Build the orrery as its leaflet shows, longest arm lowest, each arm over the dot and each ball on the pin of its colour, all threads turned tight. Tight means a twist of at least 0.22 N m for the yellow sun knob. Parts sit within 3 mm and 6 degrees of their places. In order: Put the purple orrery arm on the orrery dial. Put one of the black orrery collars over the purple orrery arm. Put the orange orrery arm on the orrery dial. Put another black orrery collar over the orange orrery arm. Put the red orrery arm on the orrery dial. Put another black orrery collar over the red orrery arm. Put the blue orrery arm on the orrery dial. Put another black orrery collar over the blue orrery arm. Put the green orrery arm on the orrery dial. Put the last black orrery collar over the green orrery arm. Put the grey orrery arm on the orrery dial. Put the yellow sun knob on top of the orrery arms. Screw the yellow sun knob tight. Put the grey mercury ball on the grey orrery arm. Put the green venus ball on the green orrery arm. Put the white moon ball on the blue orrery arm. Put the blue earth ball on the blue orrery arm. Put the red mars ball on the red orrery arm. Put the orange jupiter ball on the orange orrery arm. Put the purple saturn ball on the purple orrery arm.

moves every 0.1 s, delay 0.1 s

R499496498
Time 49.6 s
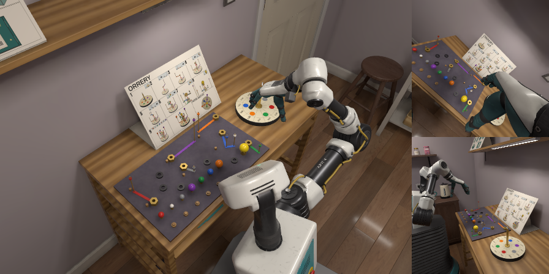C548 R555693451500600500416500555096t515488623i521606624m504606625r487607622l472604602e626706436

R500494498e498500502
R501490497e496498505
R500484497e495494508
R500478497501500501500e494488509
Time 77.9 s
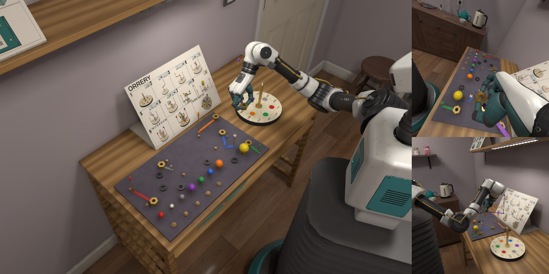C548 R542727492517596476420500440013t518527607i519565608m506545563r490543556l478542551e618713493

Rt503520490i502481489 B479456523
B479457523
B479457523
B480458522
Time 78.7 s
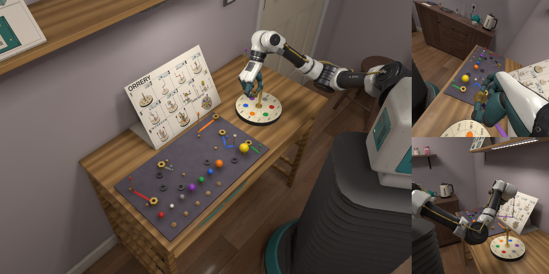C548 R554727512520596479429499429013t519527607i519565608m506545563r490543556l478542551e630713522

B481462520
B482463519
B483465519
B484467518
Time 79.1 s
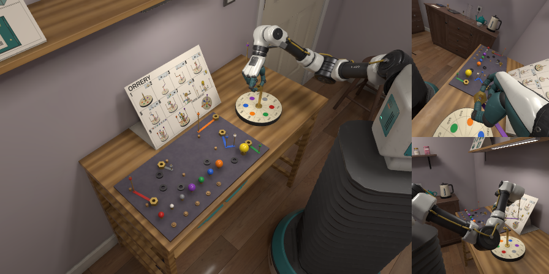C548 R559727521522596480434499425013t519527607i519565608m506545563r490543556l478542551e634713536

B484468517
B485469516
B486471515
B487473514
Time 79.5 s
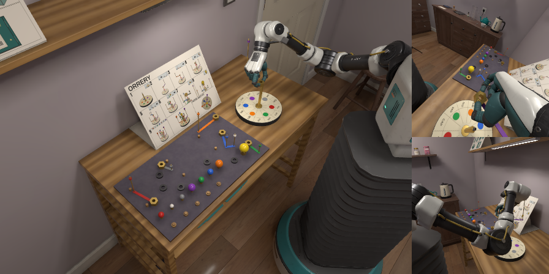C548 R562727529523596481438500421013t519527607i519565608m506545563r490543556l478542551e636713548

B487475514
B489478512
B490480511
B491481510
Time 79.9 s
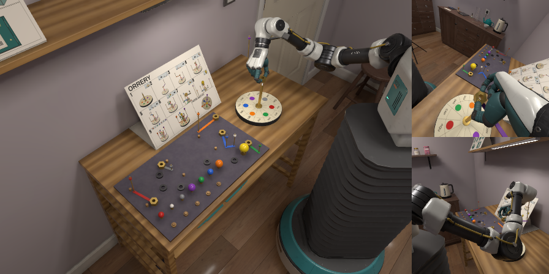C548 R565727535523596482441499419013t519527607i519565608m506545563r490543556l478542551e638713557

B492484509
B493487507
B494489506
B496491505
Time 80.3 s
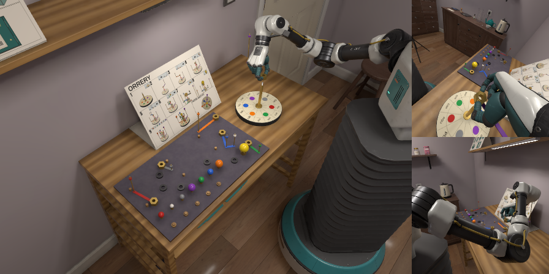C548 R566727539524596483444499417013t519527607i519565608m506545563r490543556l478542551e638713563

B497493503
B498496502
hold
hold
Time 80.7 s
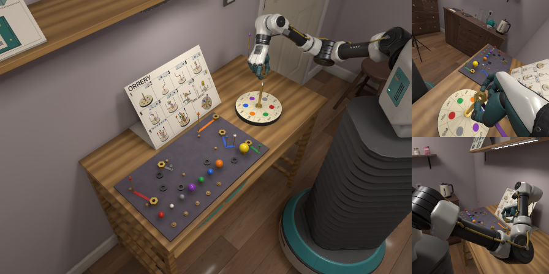C548 R567727541524596483444499417013t519527607i519565608m506545563r490543556l478542551e639713566

hold
R501506499500499500500
R501515499501498500500
R501518498501498500500
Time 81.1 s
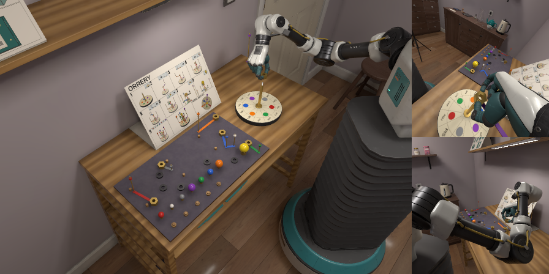C548 R567727541524596483445500417013t519527607i519565608m506545563r490543556l478542551e639713566

R501515498
R501512498
R502511499
R502510499
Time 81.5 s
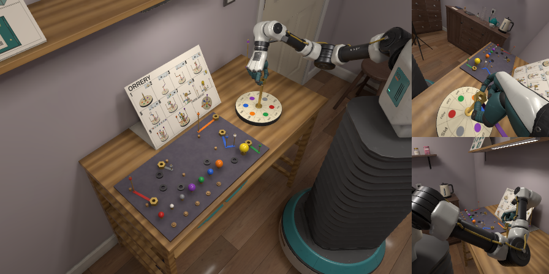C548 R567735541525596484446500416013t519527607i519565608m506545563r490543556l478542551e639716563

R501510499
R500512499
R501516499
R501525498
